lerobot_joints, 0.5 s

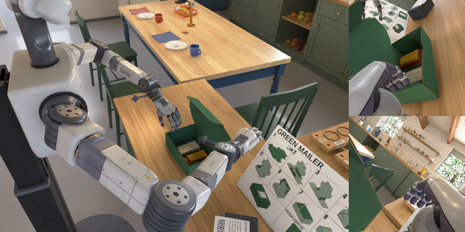R joints 70 61 -92 99 -11 -12 92, 652 -230 978, 51 26 -82, 73 37 57, 60, tips 15 9 125, 21 84 126, 4 84 125, -13 85 121, -28 87 109. L joints 57 55 -86 111 74 -29 -15, 467 113 868, 8 -15 -99, -40 90 -17, 60, tips 15 -10 125, 21 -85 126, 4 -84 125, -12 -85 122, -27 -87 109. Torso joints 744. Base. Camera 123 -854 1700, 29 74 -60, 93 -38 -2
{"right_j1.pos": 69.6, "right_j2.pos": 61.1, "right_j3.pos": -92.1, "right_j4.pos": 98.6, "right_j5.pos": -11.1, "right_j6.pos": -12.1, "right_j7.pos": 92.1, "right_grip.pos": 63, "right_thumb_x.pos": 15.2, "right_thumb_y.pos": 9.1, "right_thumb_z.pos": 124.9, "right_index_x.pos": 21.0, "right_index_y.pos": 84.2, "right_index_z.pos": 125.5, "right_middle_x.pos": 4.2, "right_middle_y.pos": 84.4, "right_middle_z.pos": 125.2, "right_ring_x.pos": -13.0, "right_ring_y.pos": 84.5, "right_ring_z.pos": 121.1, "right_little_x.pos": -27.7, "right_little_y.pos": 86.8, "right_little_z.pos": 109.3, "left_j1.pos": 57.2, "left_j2.pos": 55.4, "left_j3.pos": -86.1, "left_j4.pos": 110.7, "left_j5.pos": 74.5, "left_j6.pos": -29.4, "left_j7.pos": -14.9, "left_grip.pos": 62, "left_thumb_x.pos": 14.9, "left_thumb_y.pos": -9.6, "left_thumb_z.pos": 124.8, "left_index_x.pos": 20.8, "left_index_y.pos": -84.5, "left_index_z.pos": 125.8, "left_middle_x.pos": 3.9, "left_middle_y.pos": -84.1, "left_middle_z.pos": 125.2, "left_ring_x.pos": -12.4, "left_ring_y.pos": -84.9, "left_ring_z.pos": 121.9, "left_little_x.pos": -27.2, "left_little_y.pos": -86.6, "left_little_z.pos": 109.4, "t1.pos": 743.7, "forward.pos": 0.0, "left.pos": 0.0, "turn_left.pos": 0.0}

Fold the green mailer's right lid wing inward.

{"right_j1.pos": 70.0, "right_j2.pos": 57.1, "right_j3.pos": -92.9, "right_j4.pos": 100.8, "right_j5.pos": -9.3, "right_j6.pos": -17.2, "right_j7.pos": 90.3, "right_grip.pos": 62, "right_thumb_x.pos": 15.2, "right_thumb_y.pos": 9.0, "right_thumb_z.pos": 124.9, "right_index_x.pos": 21.0, "right_index_y.pos": 84.3, "right_index_z.pos": 125.5, "right_middle_x.pos": 4.2, "right_middle_y.pos": 83.7, "right_middle_z.pos": 125.5, "right_ring_x.pos": -12.9, "right_ring_y.pos": 84.7, "right_ring_z.pos": 121.1, "right_little_x.pos": -27.1, "right_little_y.pos": 87.1, "right_little_z.pos": 109.0, "left_j1.pos": 57.3, "left_j2.pos": 54.4, "left_j3.pos": -86.6, "left_j4.pos": 109.7, "left_j5.pos": 74.3, "left_j6.pos": -30.8, "left_j7.pos": -14.6, "left_grip.pos": 64, "left_thumb_x.pos": 15.0, "left_thumb_y.pos": -9.7, "left_thumb_z.pos": 124.9, "left_index_x.pos": 20.7, "left_index_y.pos": -84.7, "left_index_z.pos": 125.9, "left_middle_x.pos": 3.9, "left_middle_y.pos": -87.6, "left_middle_z.pos": 127.6, "left_ring_x.pos": -12.3, "left_ring_y.pos": -85.1, "left_ring_z.pos": 121.9, "left_little_x.pos": -27.2, "left_little_y.pos": -86.6, "left_little_z.pos": 109.4, "t1.pos": 743.2, "forward.pos": 0.0, "left.pos": 0.0, "turn_left.pos": 0.0}
